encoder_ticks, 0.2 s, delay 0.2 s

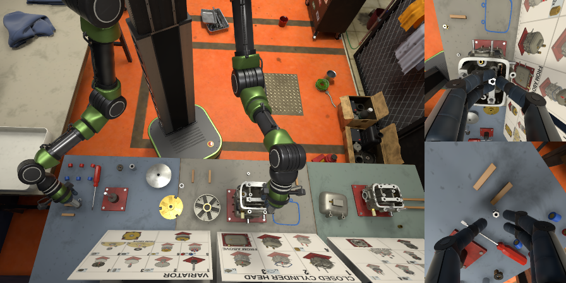R joints 67 11 82 40 -90 95, 324 -618 50, 0 0 -100, -94 -33 0, 25, tips 0 -22 145, 12 20 147, -12 20 147. L joints -16 38 74 11 -74 165, 713 15 256, 1 0 -100, 85 -53 0, 0, tips 0 8 145, 12 -9 146, -12 -7 146. Torso joints 712. Base. Camera 740 -253 1080, -34 23 -91, 48 88 4
2815,2176,2981,2504,1021,3125,25,0,-22,145,12,20,147,-12,20,147,1863,2484,2894,2169,1210,3921,0,0,8,145,12,-9,146,-12,-7,146,712,0,0,2048

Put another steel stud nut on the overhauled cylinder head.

2815,2176,2981,2504,1021,3125,26,0,-22,146,12,21,147,-12,21,147,1862,2486,2887,2169,1208,3917,0,0,2,143,12,-3,145,-12,-2,145,712,0,0,2048
